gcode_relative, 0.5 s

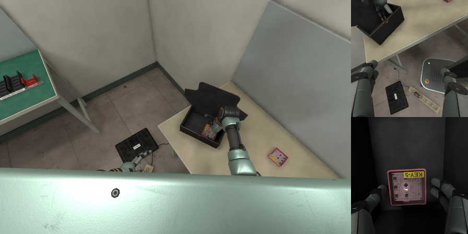R 457 -193 822, 6 13 -99, 90 -44 0, 93, tips 0 -57 146, 12 53 147, -12 53 147. L 216 122 936, 30 -58 -76, -95 -17 -25, 126, tips 0 75 145, 12 -74 147, -12 -74 146. Base. Head 2 62. Camera 115 2 1629, 47 1 -88, 3 -100 0

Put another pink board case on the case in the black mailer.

T1 G91 G1 X-0.3 Y0.0 Z11.2 A0.0 B0.0 C0.0 S94.4
T1 M100 (thumb) 0.0 1.1 0.0
